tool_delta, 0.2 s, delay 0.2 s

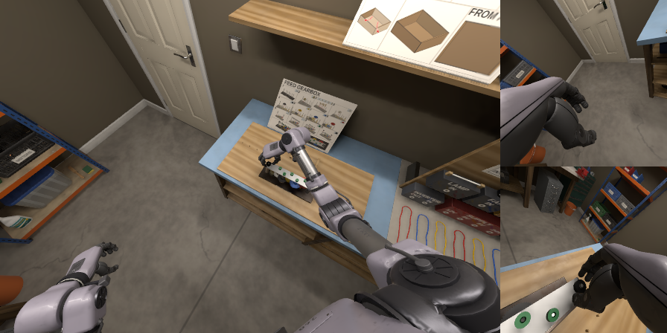R 98 740 414, 1 100 0, -100 1 0, 31, tips 15 24 124, 23 70 126, 5 70 125, -11 40 66, -27 37 59. L -477 665 -11, 0 100 0, 49 0 -87, 44, tips 15 -18 124, 23 -76 126, 5 -76 125, -13 -76 122, -34 -77 109. Base. Head -29 62. Camera 871, 0 88 47, 100 0 0

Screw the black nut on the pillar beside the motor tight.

R500501505498500429499t500501500i500500500m500499500r500501499l500500500 L500500500500500500501t500501500i500500500r500500500l500500500 B500500500 E500499
